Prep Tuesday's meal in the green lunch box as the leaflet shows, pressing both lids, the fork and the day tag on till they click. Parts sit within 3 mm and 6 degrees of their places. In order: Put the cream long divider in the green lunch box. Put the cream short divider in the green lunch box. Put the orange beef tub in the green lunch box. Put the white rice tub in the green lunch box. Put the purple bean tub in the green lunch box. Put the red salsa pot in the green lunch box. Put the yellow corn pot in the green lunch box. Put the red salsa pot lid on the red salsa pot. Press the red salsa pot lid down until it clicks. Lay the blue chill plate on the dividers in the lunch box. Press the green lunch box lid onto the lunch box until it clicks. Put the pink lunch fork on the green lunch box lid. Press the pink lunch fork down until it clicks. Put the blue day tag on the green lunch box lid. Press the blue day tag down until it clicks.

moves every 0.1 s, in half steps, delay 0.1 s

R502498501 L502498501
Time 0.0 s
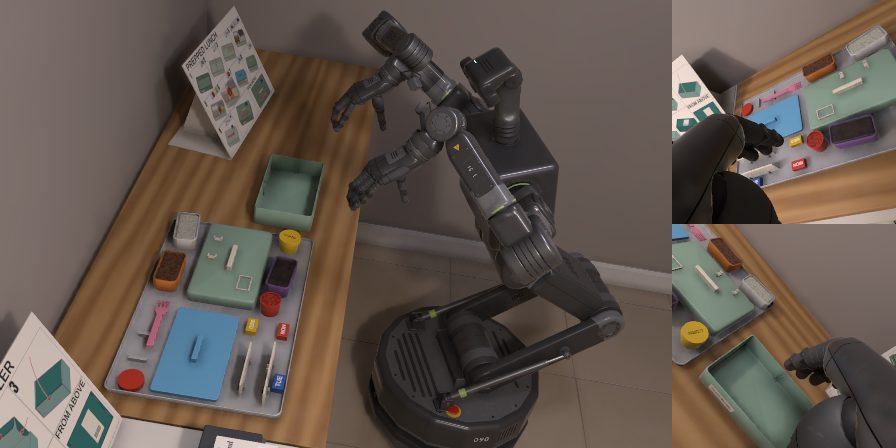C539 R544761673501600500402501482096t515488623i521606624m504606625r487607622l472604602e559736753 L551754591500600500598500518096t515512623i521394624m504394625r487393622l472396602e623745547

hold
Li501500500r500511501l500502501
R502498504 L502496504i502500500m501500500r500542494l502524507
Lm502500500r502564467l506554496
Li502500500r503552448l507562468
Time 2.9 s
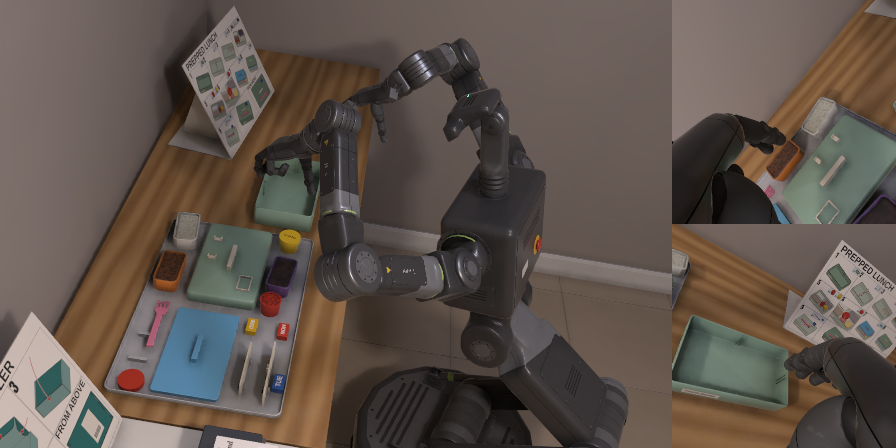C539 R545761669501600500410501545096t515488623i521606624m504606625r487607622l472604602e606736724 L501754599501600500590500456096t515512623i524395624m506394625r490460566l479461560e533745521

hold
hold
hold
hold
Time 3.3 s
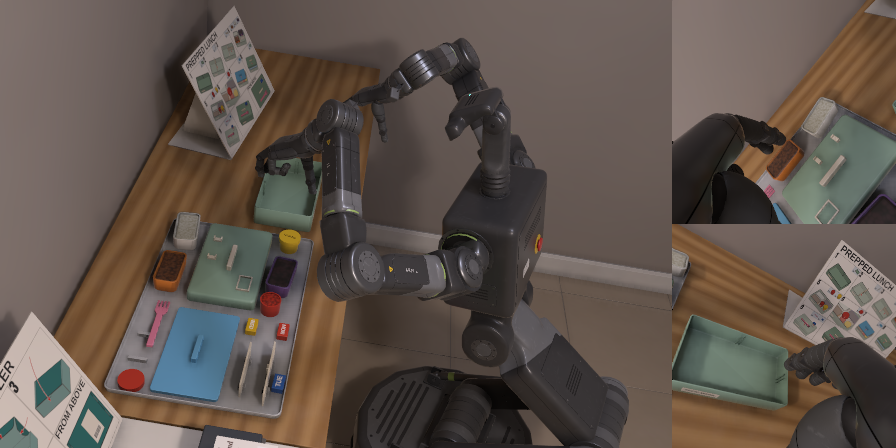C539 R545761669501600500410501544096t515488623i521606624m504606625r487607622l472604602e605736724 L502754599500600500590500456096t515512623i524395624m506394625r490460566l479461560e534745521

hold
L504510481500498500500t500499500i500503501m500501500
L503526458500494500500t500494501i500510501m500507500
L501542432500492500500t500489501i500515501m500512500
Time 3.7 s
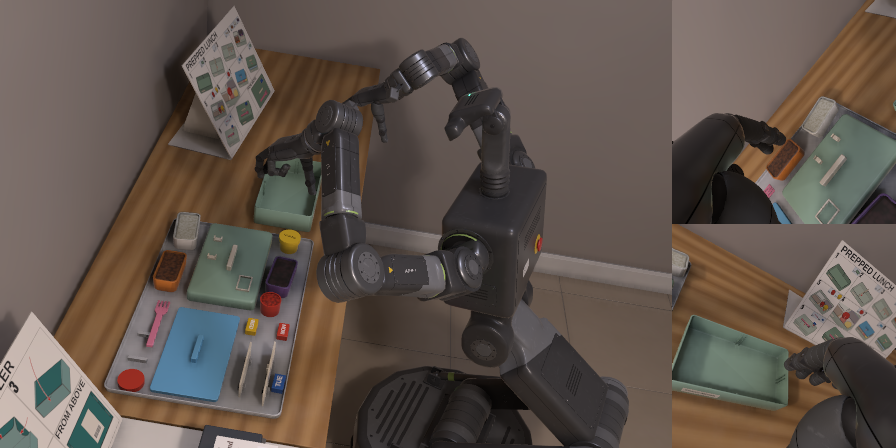C539 R545761669501600500410501544096t515488623i521606624m504606625r487607622l472604602e605736724 L502755598500600500590500457096t515512623i524395624m506394625r490460566l479461560e534746520

L501552420500490500500t500486501i500512500m500512500
L502558411500488500500t500487500i500510500m500512500
L502558411500488500500t500488500i500511500m500512500
L502558411499490502500t500487500i500511500m500512500
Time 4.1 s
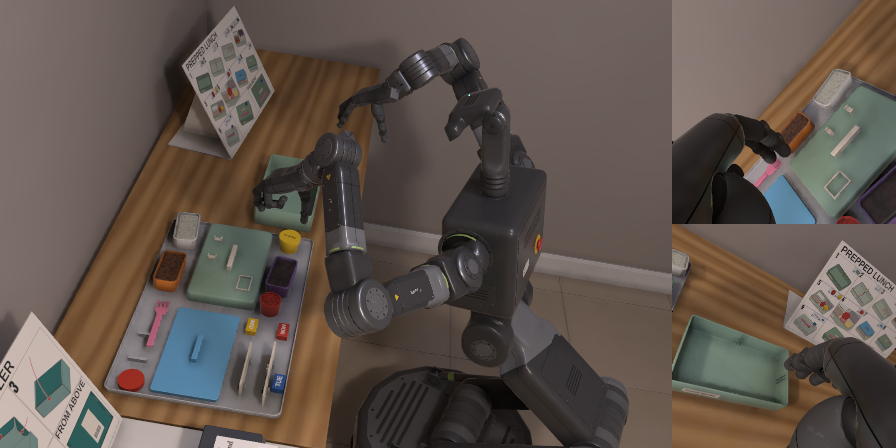C539 R545761669501600500410501544096t515488623i521606624m504606625r487607622l472604602e605736724 L501765582500600501593500463073t515497624i524411626m506408625r490460566l479461560e540758507

L502560411497490500500t500487500i500511500m500512500
L501558412498488499500t500489500i500512500m500512500
L501558412498488499500t500490500i500512500m500512500
L501558412500490500500t500491500i500506500m500511500
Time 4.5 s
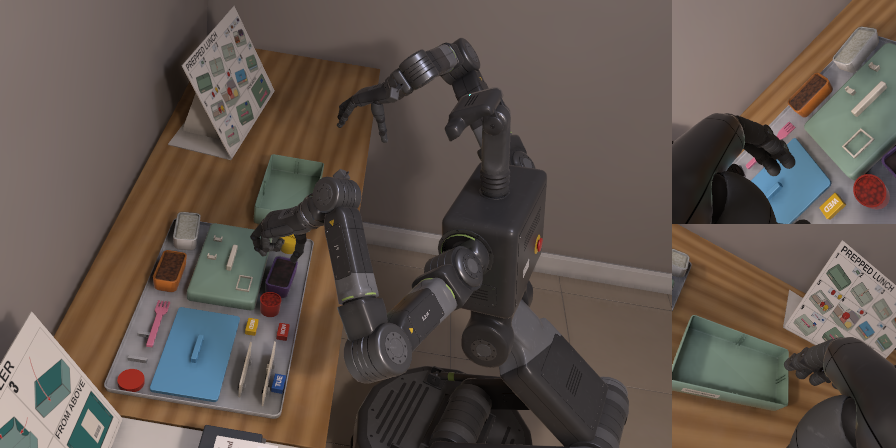C539 R545761669501600500410501544096t515488623i521606624m504606625r487607622l472604602e605736724 L501778563500600500596500471044t515483624i524425626m506423625r490460566l479461560e551772495

L501560412499490502500t500496500i500504500m500505500e572566468
L502562411499488502500t500497500m500503500e572570475
L502560414500488500500i500503500
L502560414500488500500t501491498i499506498m500505498r500500498l500499498
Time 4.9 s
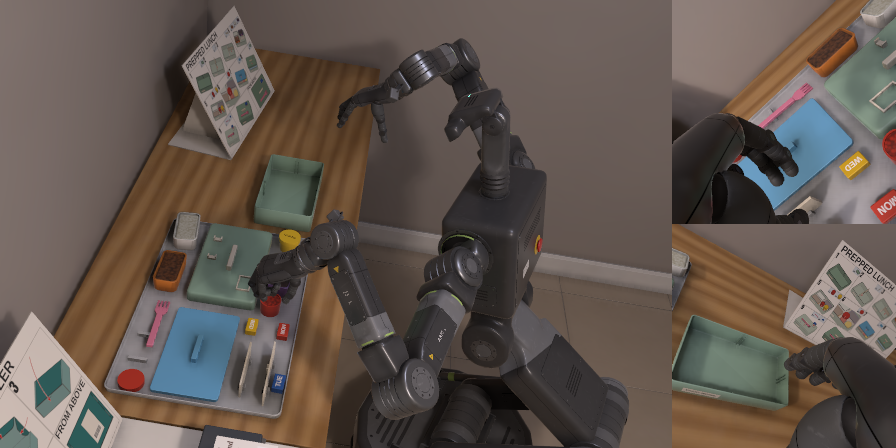C539 R545761669501600500410501544096t515488623i521606624m504606625r487607622l472604602e605736724 L501791545500600500598500478028t515475624i524433626m506433625r490460566l479461560e566786488

L502562414498490499500t500499500i500501500m500501500r500500499l500499500
L500558417497490500500t500499500i500498500e565548495
L501558422499490502500r500500501
L501552447
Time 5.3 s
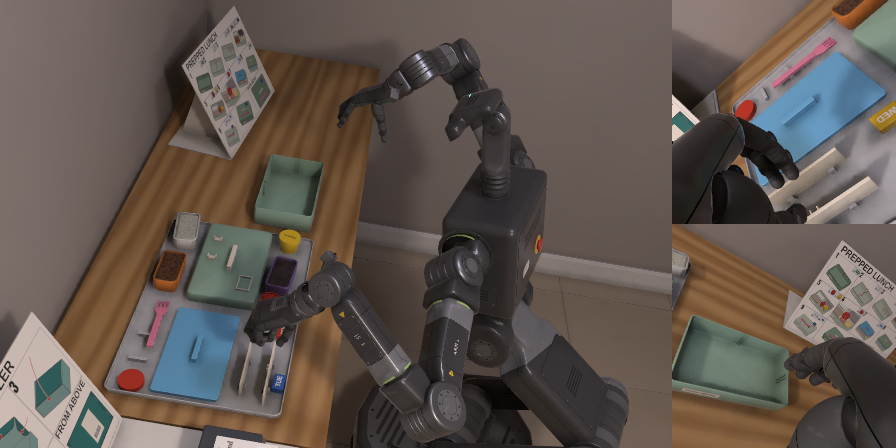C539 R545761669501600500410501544096t515488623i521606624m504606625r487607622l472604602e605736724 L501804526500600500599500486022t515472624i524435625m506435625r490460565l478460559e580797486

L502546472500496500500l501501500
L501524491
hold
hold
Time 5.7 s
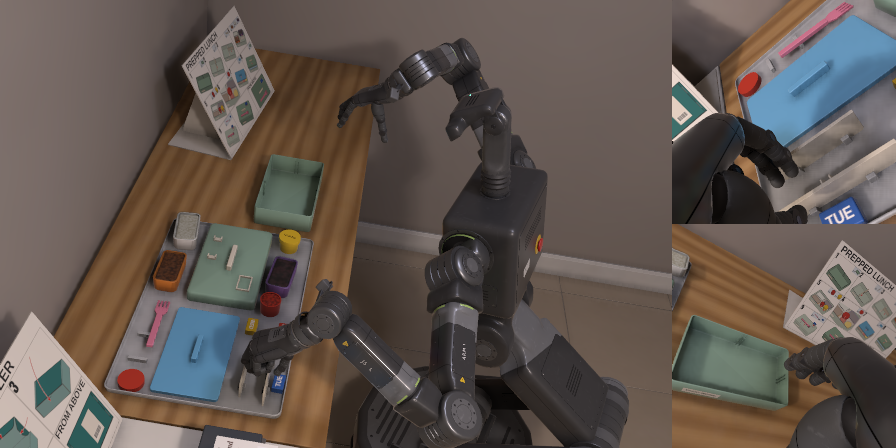C539 R545761669501600500410501544096t515488623i521606624m504606625r487607622l472604602e606736724 L501814519500600500599500489024t515472624i524433625m506434625r490460566l479461560e588801486

hold
hold
L503496502
hold
L503496502
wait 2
L503514507
L503530510
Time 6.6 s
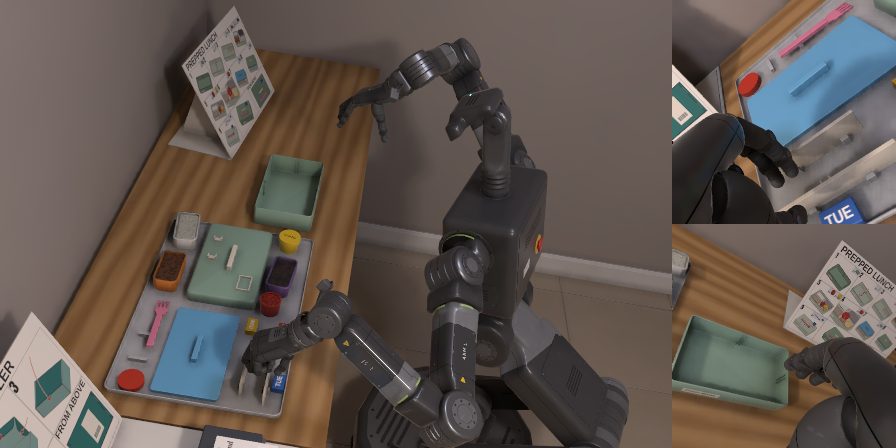C539 R545761669501600500410501544096t515488623i521606624m504606625r487607622l472604602e606736724 L501814519500600500599500489024t515472624i524433625m506434625r490460566l479461560e588801486

L503536507e516512502
L500530503500498500500e510512503
L500518503e506508502
hold
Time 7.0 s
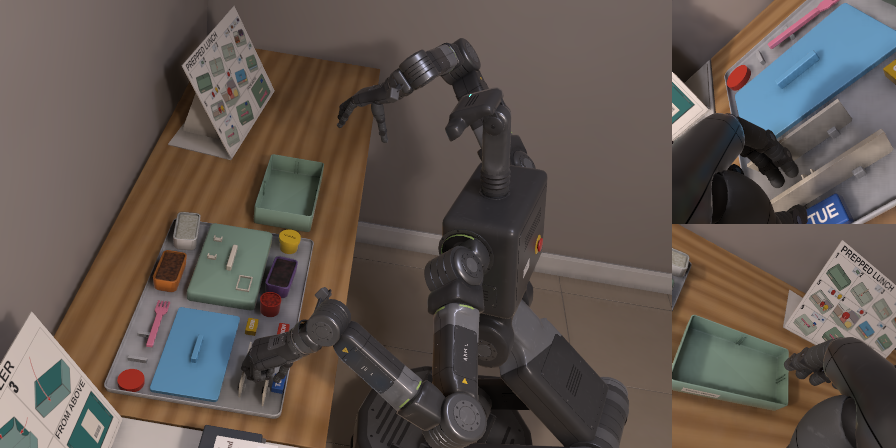C539 R545761669501600500410501544096t515488623i521606624m504606625r487607622l472604602e605736724 L501821520500600500600500490024t515472624i524433625m506434625r490460566l479461560e590803486

hold
hold
Lt500496500i500505500m500505500
hold
Lt500496500i500505500m500505500
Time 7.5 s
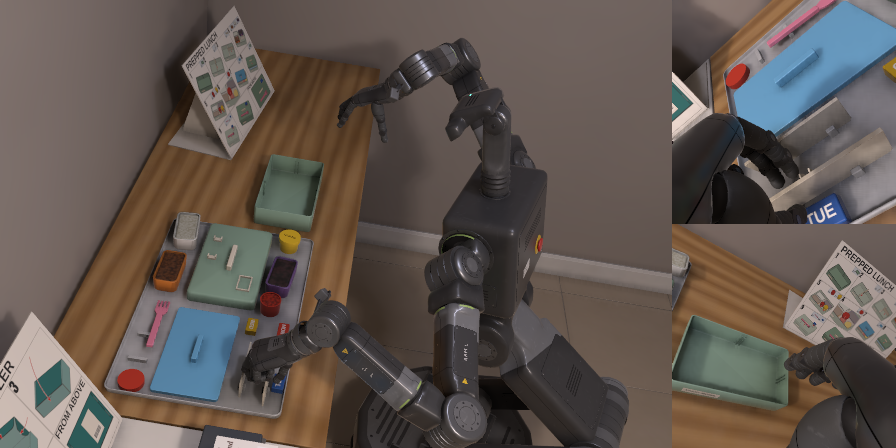C539 R545761669501600500410501544096t515488623i521606624m504606625r487607622l472604602e605736724 L501821520500600500600500490020t515471624i524436625m506436626r490460566l479461560e590803487

Lt500496500i500505500m500505500
Li500505500m500505500
Lt499496500i500505500m500505500
Lt499496500i500506500m500505500
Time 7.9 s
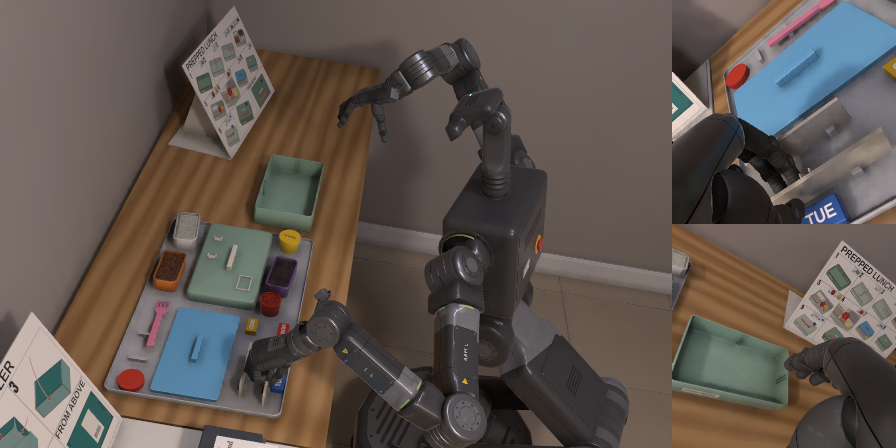C539 R545761669501600500410501544096t515488623i521606624m504606625r487607622l472604602e605736724 L501821520500600500600500490009t516466624i524442626m506443626r490460566l479461560e590803487

Lt500496500i500505500m501505500
Lt500496500i500506500m500505500
Lt500499499i500502499m500501499
Lt501491497i499504498m499504497r500500499l500499499
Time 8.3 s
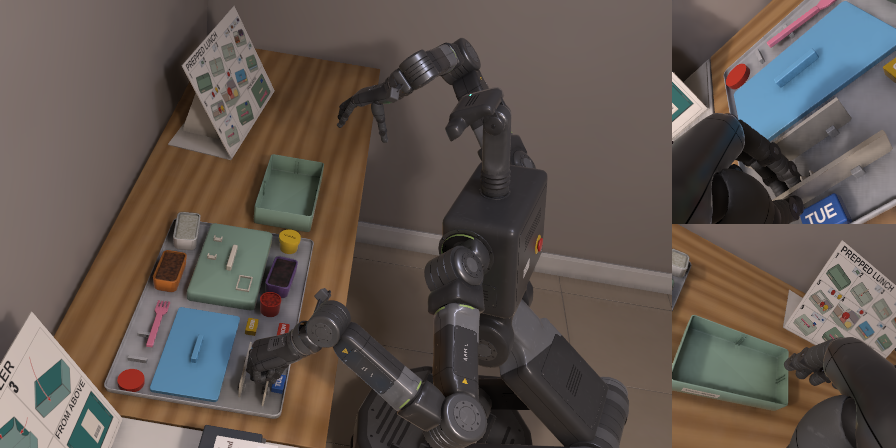C539 R545761669501600500410501544096t515488623i521606624m504606625r487607622l472604602e606736724 L501821520500600500600500490002t515463625i524447626m506447626r490460566l479461560e590803487

Lt502483493i498507496m499507495r500500497l500500497
Lt503479492i497510496m499509495
Lr500500497l501500497
L502482501i497510496m500509495r500500497l501499497
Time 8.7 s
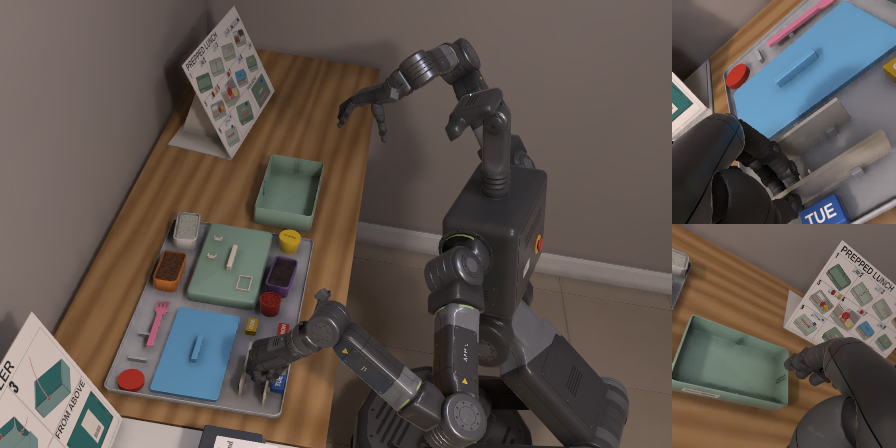C539 R545761669501600500410501544096t515488623i521606624m504606625r487607622l472604602e606736724 L501821520500600500600500490000t515461624i524447625m505447625r490460563l479461557e590803487

L503458500
L501430508499502502500t502481492r500500497l500500498e467484498
L501408523499506502500r500500497l500500498e450476499
L501418550500514500500
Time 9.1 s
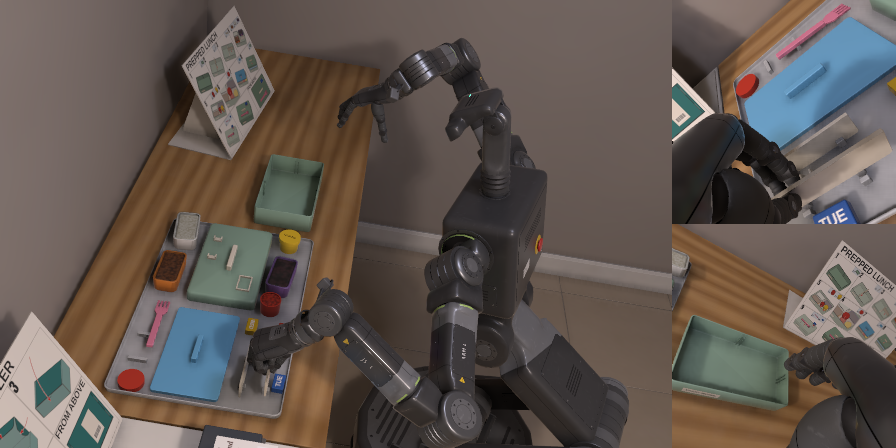C539 R545761669501600500410501544096t515488623i521606624m504606625r487607622l472604602e605736724 L501812521499600500599501489000t515461624i523447625m506447625r490460560l479460554e587801486

L501450584500524500500
L501480609499530502500r500499498l500499498
L501494616499532502500
L502496619502532501500e444464509
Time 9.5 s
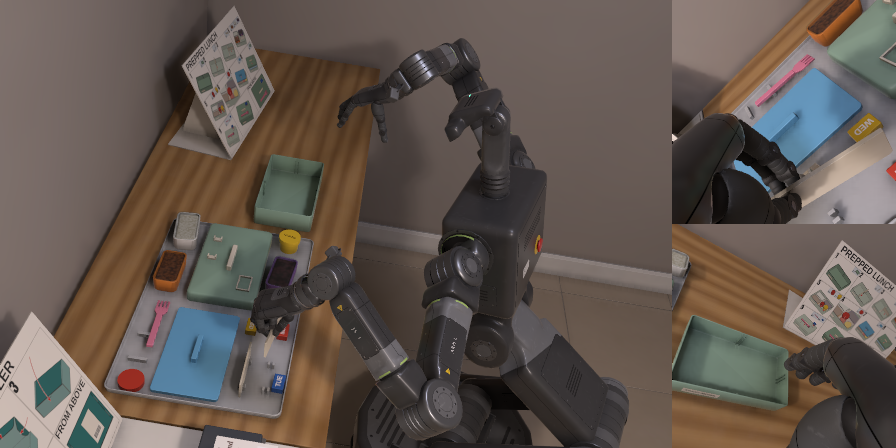C539 R545761669501600500410501544096t515488623i521606624m504606625r487607622l472604602e605736724 L501803539499600499596501472000t515461623i523447625m506447625r490460558l479460552e576794486

L500498618502532501500r499499499l500499499e438462515
L500496618500532503500
L503496617500532503500
L503496617502532501500r500498499
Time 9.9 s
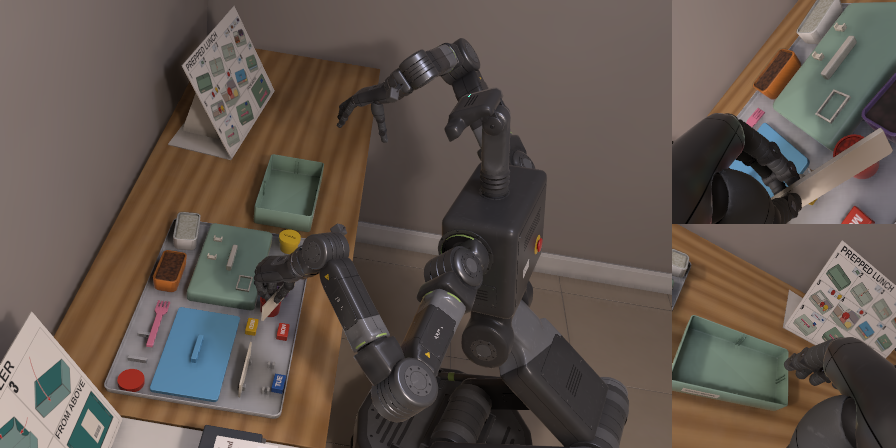C539 R545761669501600500410501544096t515488623i521606624m504606625r487607622l472604602e605736724 L501802563498600499587502451000t515461623i523447625m506447625r490459556l478458551e564785489

L503498617503532502500
L501498616503534502500
L501498616502534501500e430446553
L500496618500532503500e428442564
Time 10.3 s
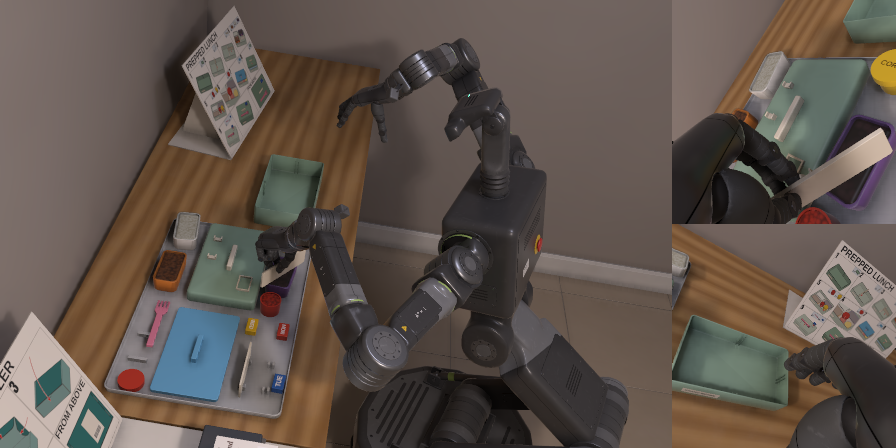C539 R545761669501600500410501544096t515488623i521606624m504606625r487607622l472604602e605736724 L501803587497600501573502432000t515461623i523447625m506447625r490457556l478458551e549774497

L500496618502532504500e431450569
L501498616503532502500e437454575
L501498616503532502500
L500496618502532504500
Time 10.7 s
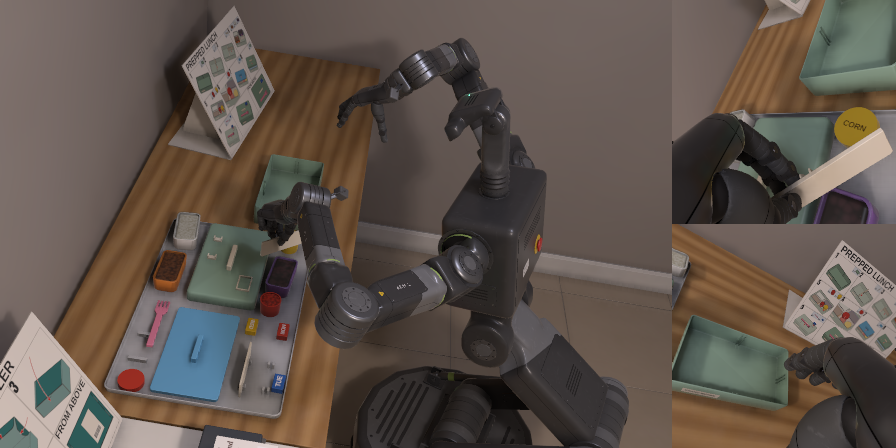C539 R545762669501600500410501544096t515488623i521606624m504606625r487607622l472604602e605736724 L501803611497600502556503417000t515461623i523447625m506447625r490457556l478458550e534763511

L500498618503532502500
L498498616503532502500
L499498615503532502500e457488599
L499498615503532502500e463492604
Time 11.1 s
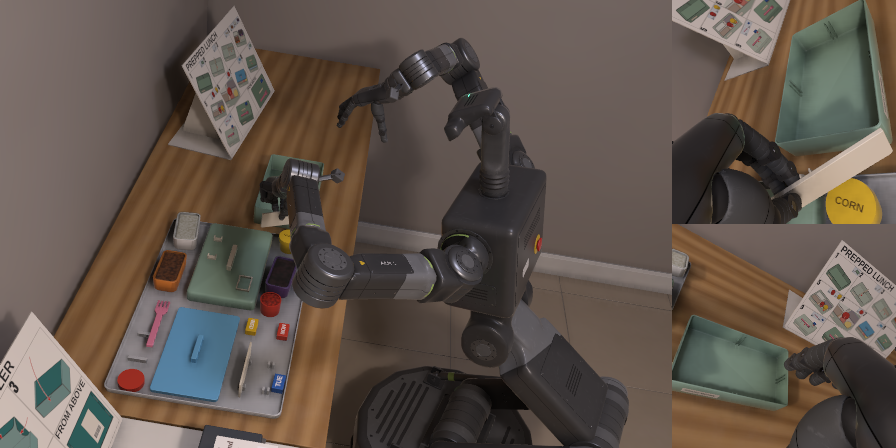C539 R545761669501600500410501544096t515488623i521606624m504606625r487607622l472604602e605736724 L500803635496600503535504406000t515461623i523447625m506447625r490457556l478458550e523758531

L500498618503532502500e467504609
L498500616503532502500e473510611
L499498615503532502500
L501498613503532502500
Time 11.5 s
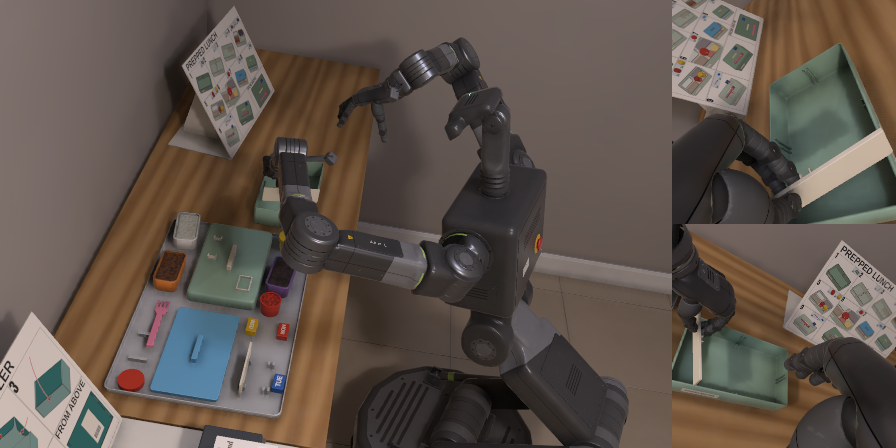C539 R545761669501600500410501544096t515488623i521606624m504606625r487607622l472604602e606736724 L500803660497600505512506401000t515461623i523447625m506447625r490457556l478458550e516757553

L499500612503532502500
L501502596503526502500
L500510569502518501500
L501508537502510501500
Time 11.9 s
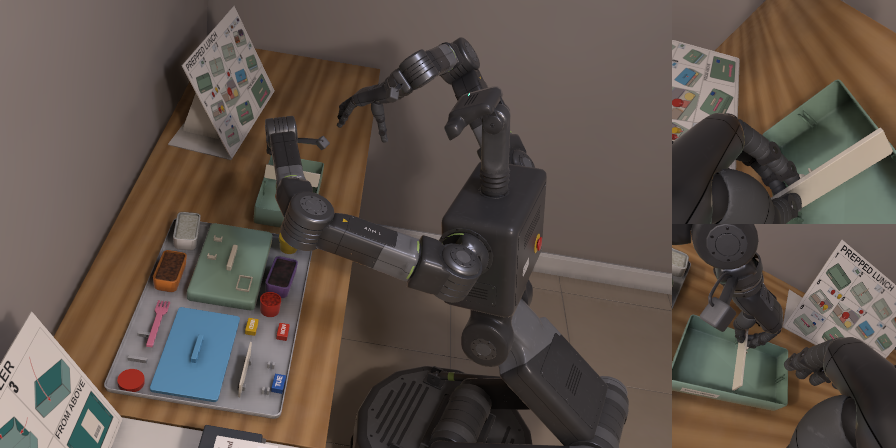C539 R545762669501600500410501544096t515488623i521606624m504606625r487607622l472604602e606736724 L500804681497600507492507401000t515461623i523447625m506447625r490457556l478458550e515763577

L501504513
hold
L500496497502500501500
hold
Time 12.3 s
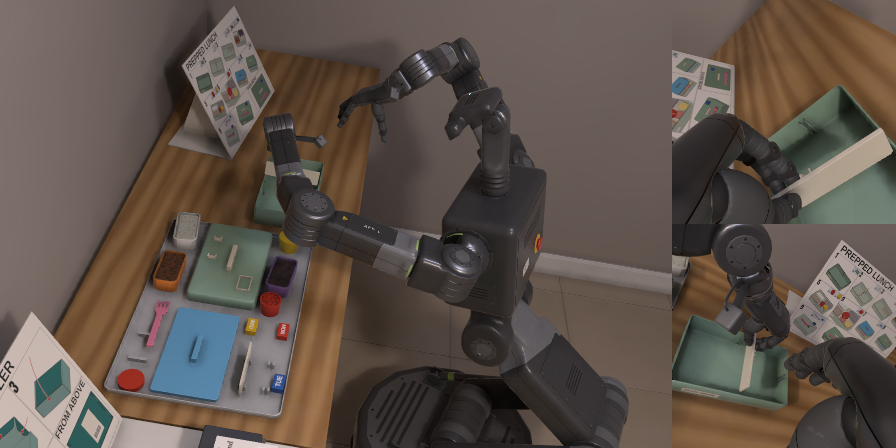C539 R545761669500600500410501544096t515488623i521606624m504606625r487607622l472604602e606736724 L500805685497600508488507401000t515461623i523447625m506447625r490457556l478458550e515765582

L501498498
hold
L501504496497502498500
L499508494493502495500t501482493m499508496
L501510496
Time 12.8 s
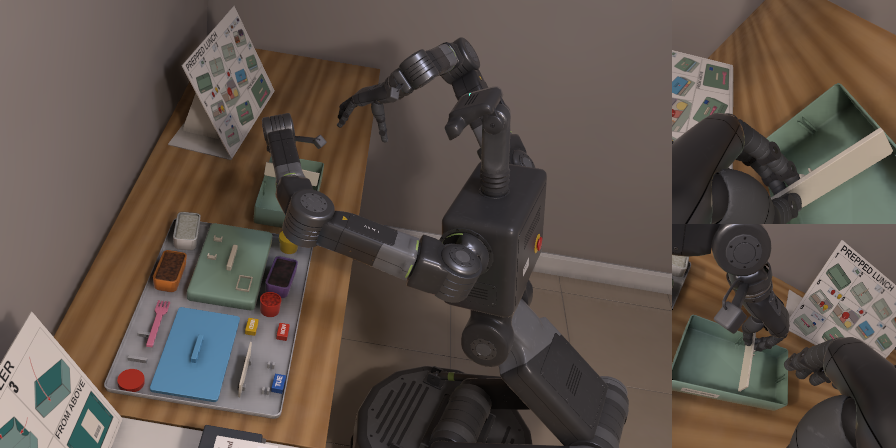C539 R545761669501600500410501544096t515488623i521606624m504606625r487607622l472604602e606736724 L500806684498600506488506401000t515461623i523447625m506447625r490457556l478458550e515766582

L501510498
L507506497e499500502
L510502497e500492500
L507502497500500497500e500500503
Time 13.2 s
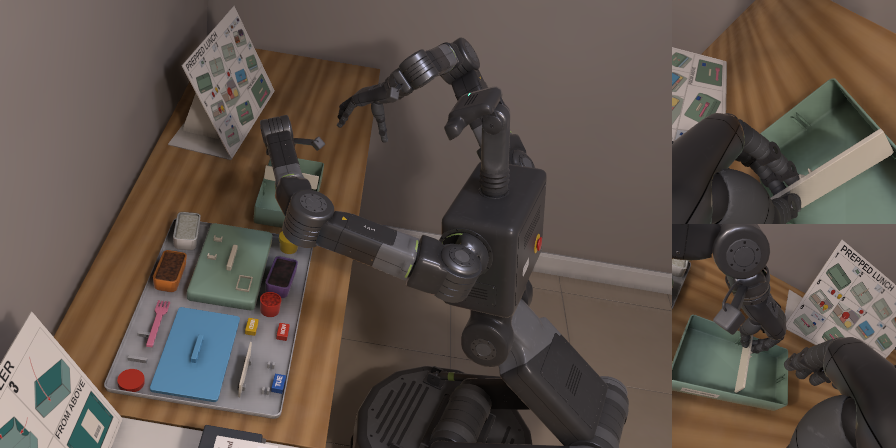C539 R545762669501600500410501544096t515488623i521606624m504606625r487607622l472604602e606736724 L500808684499600505487505401000t514461624i523447625m506447625r490457556l478458550e515766583

L501508498499500494500
L500512500499500494500
L501514498499500494500
L501518498
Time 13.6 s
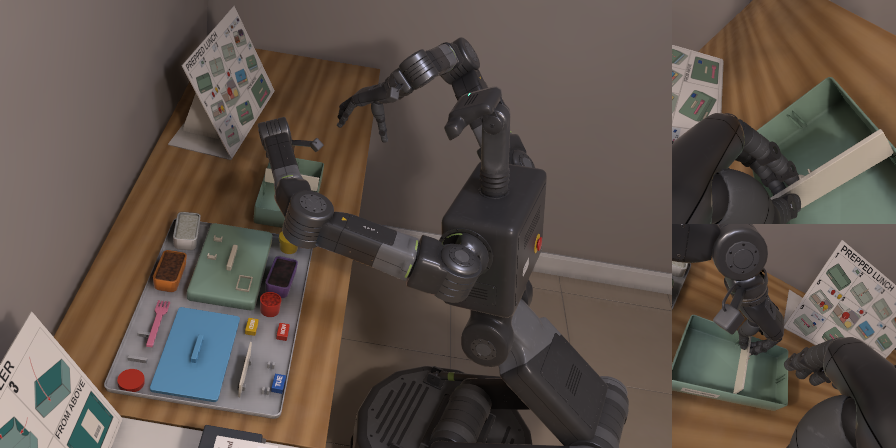C539 R545761669501600500410501544096t515488623i521606624m504606625r487607622l472604602e606736724 L500810684502600504488505401000t514461624i523447625m506447625r490457556l478458550e515767584

L501524498
L500534497
L498540499
L498534499
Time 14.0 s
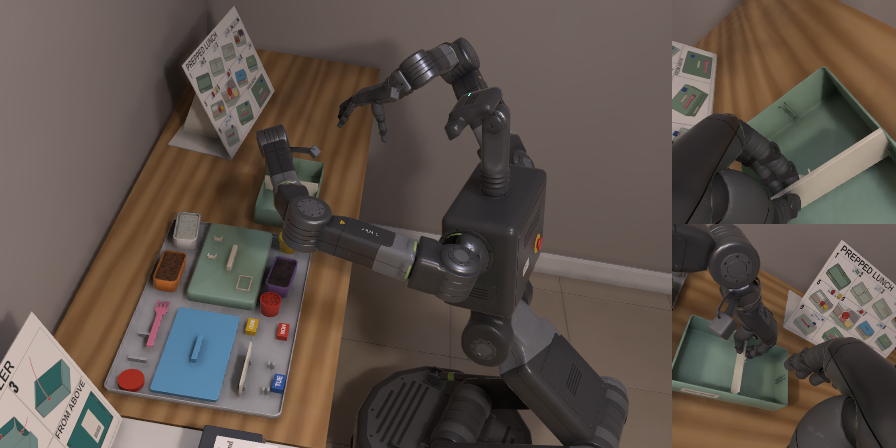C539 R545761669500600500410501544096t515488623i521606624m504606625r487607622l472604602e606736724 L500817684503600504488504401000t514461624i523447625m506447625r490457556l478458550e515771584

L501522498
L501510498
L501502498
hold
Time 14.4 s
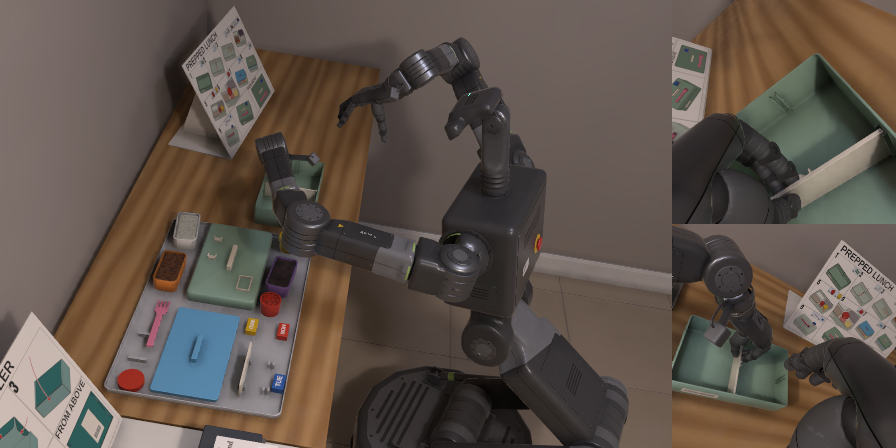C539 R545761669500600500410501544096t515488623i521606624m504606625r487607622l472604602e606736724 L500821684503600504488504401000t514461624i523447625m506447625r490457556l478458550e515774584

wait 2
Lt501486495i499508497m500506497
Lt500495499i500503499m500502499
Lt500501500i500499500m500499500
L501498498t500501500m500499500
Lt500502500i499498500m500498500
L501498498t500502500i500498500m500498500
Lt500506500i500493500m500493500r500501501l500501501
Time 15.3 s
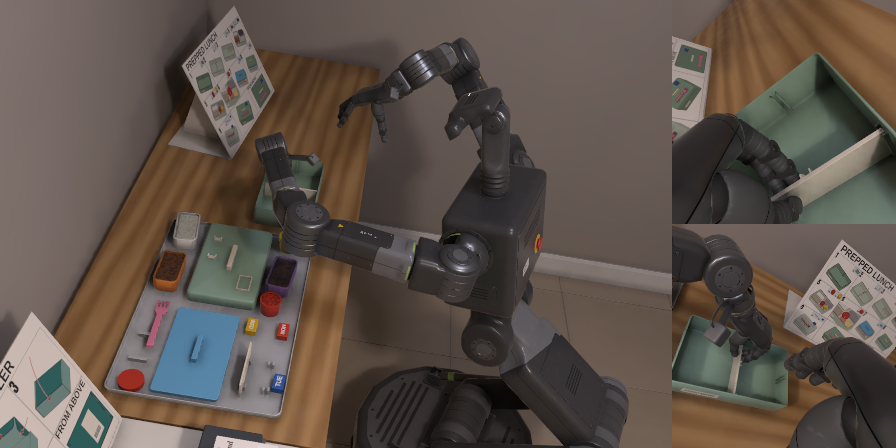C539 R545761669501600500410501544096t515488623i521606624m504606625r487607622l472604602e606736724 L500821684503600504488504401004t514464624i523445626m506445625r490457556l478458550e515774584

Lt500510500i500489500m500489500r500501502l501503503
Lt501507500r500501505l500501504
Li500494500r500501504l500501503
Lr500501506l500500506
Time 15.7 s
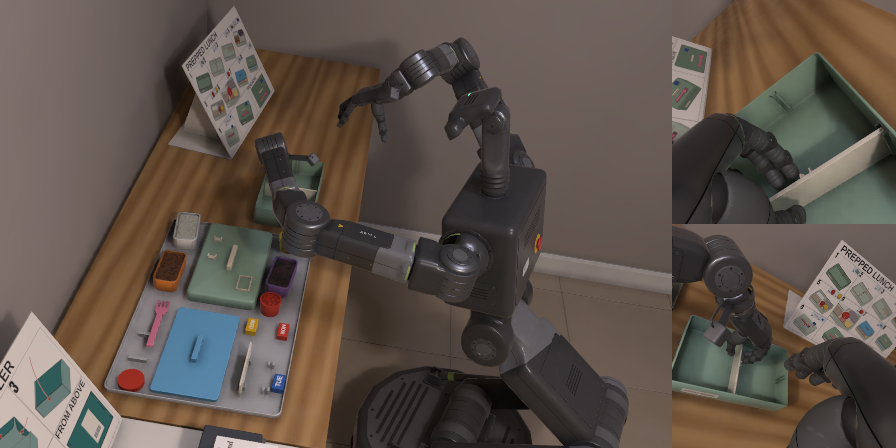C539 R545761669501600500410501544096t515488623i521606624m504606625r487607622l472604602e606736724 L500821684503600504488504401022t515472624i523435626m506435625r490458559l478460554e514774584

Lr500501505
L501494498r500501505
L502472497r500500502e502482501
L501450491500498500500r500500501l501500501
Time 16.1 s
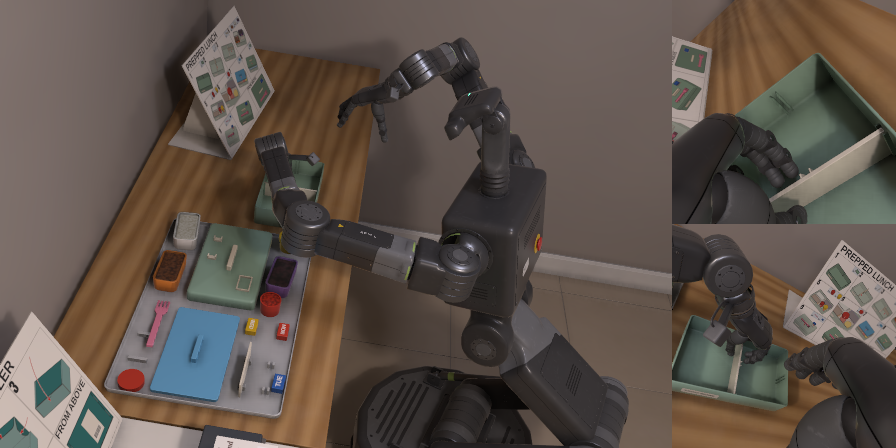C539 R545761669501600500410501544096t515488623i521606624m504606625r487607622l472604602e606736724 L500821684503600504488504401024t515472624i523434626m506434625r490460565l478461559e514774584

L499440463499490502500
L497446432499482502500
L494464405500474500500e494464398
L495484393500470500500e500468390
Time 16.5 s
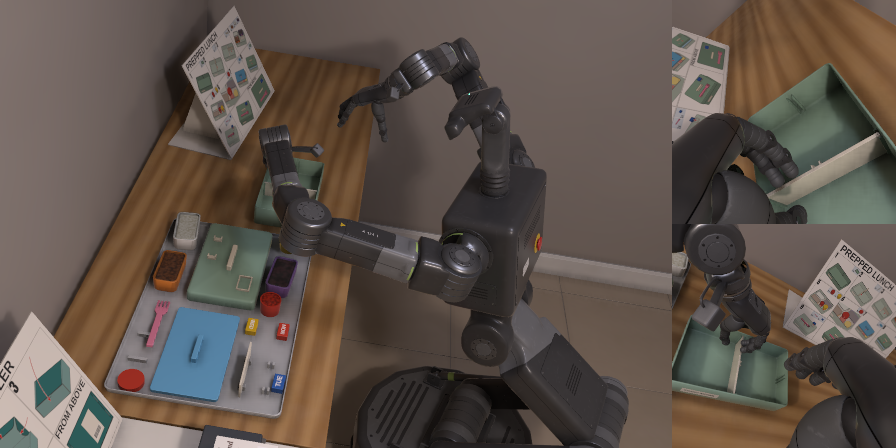C539 R545761669500600500410501544096t515488623i521606624m504606625r487607622l472604602e606736724 L499810675502600504497504400024t515472624i523434626m506434625r490460566l479461560e514767576

L495496389498468499500e508478385
L494496388498468499500e514484390
L494496391498470499500e521490395
L494496391497470500500e526494401
